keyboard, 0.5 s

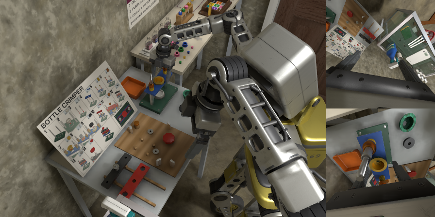R -15 1020 1023, -10 98 -17, 87 0 -50, 66. L 59 603 415, -29 96 0, 3 1 -100, 110. Base. Camera 1953, 0 78 63, 100 0 0

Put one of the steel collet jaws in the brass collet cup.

R> d53 f1 s93 i4 e15 l3
